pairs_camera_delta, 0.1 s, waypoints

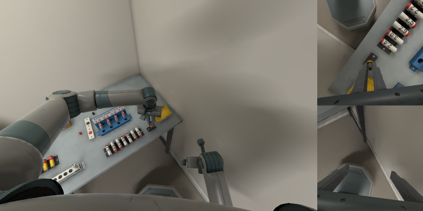R 196 317 746, 0 41 91, 100 3 -2, 128. L -47 109 855, 0 59 81, -98 -15 11, 14. Base. Camera 826, 0 -59 -81

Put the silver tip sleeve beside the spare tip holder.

R: position x=-1 y=+0 z=+0 rotation rx=+0.3 ry=+0.2 rz=-0.1 | L: position x=-1 y=+2 z=+1 rotation rx=+0.2 ry=-0.2 rz=-0.5 grip=-14 | base forward=+0 left=+0 turn_left=+0.0
